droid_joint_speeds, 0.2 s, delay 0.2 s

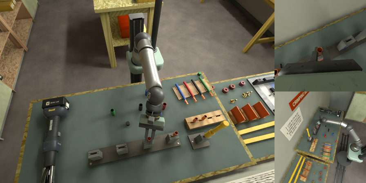R joints 13 40 11 56 -26 42 28, 816 -140 1237, 66 -26 -71, -38 -93 -1, 15. Torso joints 577. Base. Camera 959 -232 1938, -51 12 -85, 21 98 1

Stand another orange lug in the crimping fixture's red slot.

[0.00, 0.00, 0.00, 0.01, 0.00, -0.01, 0.01, 1.00, 0.000, 0.000, 0.000, 0.00]
